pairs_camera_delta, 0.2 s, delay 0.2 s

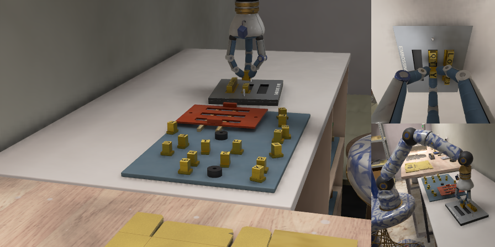R 156 -133 1485, 3 95 30, -74 -18 65, 11, tips 0 -14 146, 13 7 146, -10 6 144. Base. Camera 395, -3 -95 -31

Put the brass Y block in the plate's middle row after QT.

position x=+0 y=+1 z=+2 rotation rx=-1.0 ry=-0.3 rz=+0.0 grip=-11 thumb thumb_x=+0 thumb_y=+8 thumb_z=-4 index index_x=-7 index_y=-8 index_z=-5 middle middle_x=+5 middle_y=-4 middle_z=-2 | base forward=+0 left=+0 turn_left=+0.0
